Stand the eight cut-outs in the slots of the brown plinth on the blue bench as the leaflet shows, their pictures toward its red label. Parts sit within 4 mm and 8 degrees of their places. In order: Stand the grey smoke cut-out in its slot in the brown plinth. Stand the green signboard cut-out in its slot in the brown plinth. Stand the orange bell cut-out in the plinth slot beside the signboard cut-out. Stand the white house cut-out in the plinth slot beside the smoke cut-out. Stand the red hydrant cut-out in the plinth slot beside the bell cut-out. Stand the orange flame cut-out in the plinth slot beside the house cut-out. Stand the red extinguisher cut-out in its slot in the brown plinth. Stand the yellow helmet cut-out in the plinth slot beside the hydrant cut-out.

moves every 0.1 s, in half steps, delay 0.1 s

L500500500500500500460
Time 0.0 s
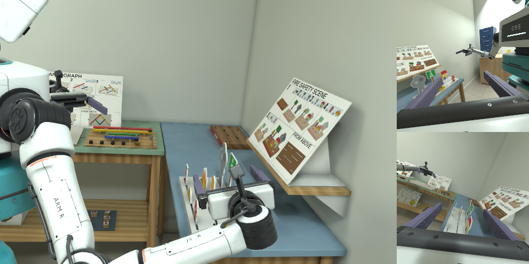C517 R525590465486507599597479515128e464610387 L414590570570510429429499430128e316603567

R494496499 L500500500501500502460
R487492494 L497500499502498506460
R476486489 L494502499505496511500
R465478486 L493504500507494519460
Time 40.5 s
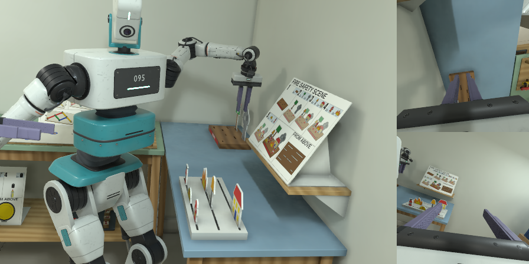C517 R419573464599507512513479403128e347613516 L559603681499599515401501486022e492540702

L479514388483500499500
L477512389486500500500
L475510390488500500500
L475508393492500498500
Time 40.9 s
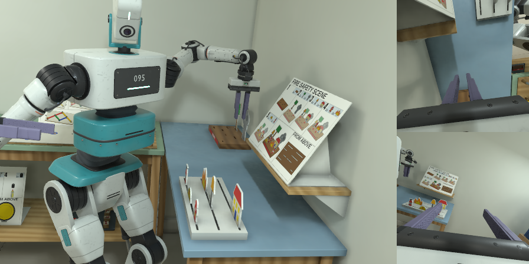C517 R419573464599507512513479403128e347613516 L555606656500600505401501486022e497544701

L470504396494500499500
L467500396
L468498397501500502500
L469496399504500502500
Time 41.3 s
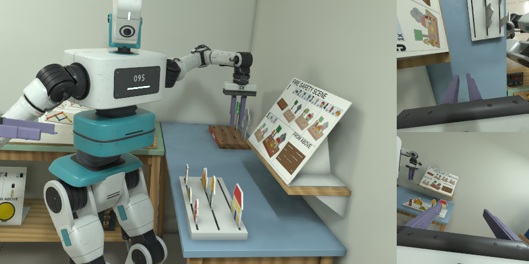C517 R419573464599507512513479403128e347613516 L548607633501600501401501486022e510548697

L472492400508500502500
L474490407511500502500e614564385
L479492419512500504500e586526393
L482492431512500504500e563490405
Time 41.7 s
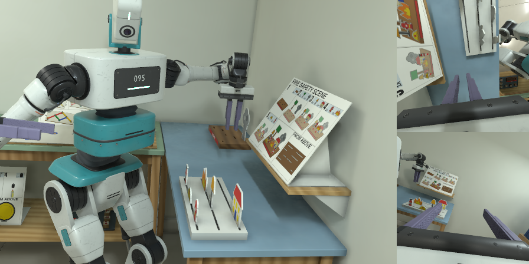C517 R420573464599507512513479403128e347613516 L542605611500600507401501486022e535562677

L481490429514500503500e554468402
Re501496502 L480486416518500503500e550452381
L478484405523500502500e541442363
L477482404524500504500e524442355
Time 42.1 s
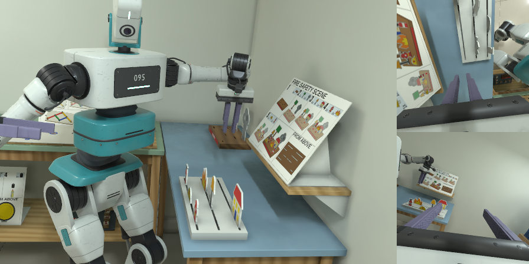C517 R419573464599507512513479403128e347612516 L538603594497598520401500486022e549556653

L477480404524500504500e505438355
L479482404524500504500e487440357
L478486402524502504500e470446360
L477492401522502505500e455454363
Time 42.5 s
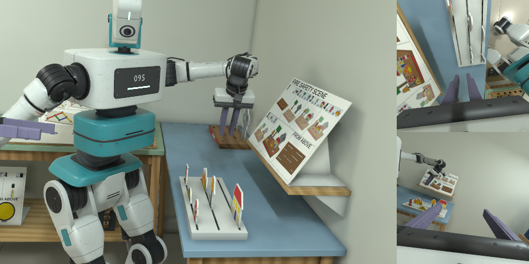C517 R419573464599507512513479403128e347613516 L533599573495592539401500485022e550543620

L477502401519500504500e442466364
L480516401517500504500e430484367
L481536407514502503500e423502378
L482560419508502502500e425520396
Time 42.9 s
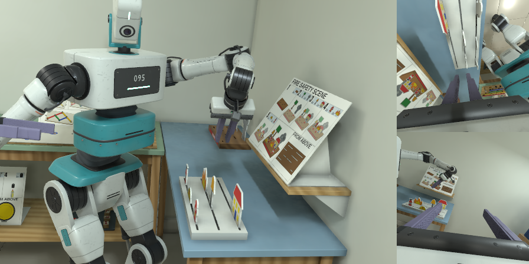C517 R419573464599507512513479403128e347613516 L529599551492583554401500485022e538536589

L486576438504502502500e439538423
L493580462e466546453
L497572481
L499552491
